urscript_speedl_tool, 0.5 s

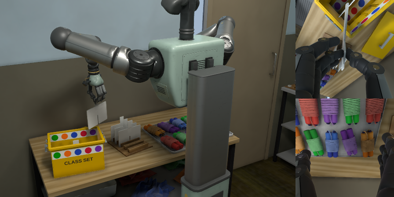R 211 687 1886, 0 100 0, -83 0 -56, 126, tips 0 -75 145, 23 74 147, 0 74 147, -23 74 147. L -287 597 1610, 1 100 1, -87 0 50, 0, tips 0 8 145, 23 -18 146, 0 -7 143, -23 -18 146. Base. Camera 963, 0 35 94, 100 1 0

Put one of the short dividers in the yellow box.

speedl(in_tool([0.000, 0.001, 0.000, 0.00, 0.00, 0.00]), a=5) # right
rq_move(0) # right
set_thumb([0.000, 0.000, 0.000]) # right
set_index([0.000, 0.000, 0.000]) # right
set_middle([0.000, 0.000, 0.000]) # right
set_ring([0.000, 0.000, 0.000]) # right
speedl(in_tool([0.207, 0.121, 0.005, 0.00, 0.01, -0.41]), a=5) # left
rq_move(255) # left
set_thumb([0.000, 0.000, 0.000]) # left
set_index([0.000, 0.000, 0.000]) # left
set_middle([0.000, 0.000, 0.000]) # left
set_ring([0.000, 0.000, 0.000]) # left
set_base([0.000, 0.000, 0.000])
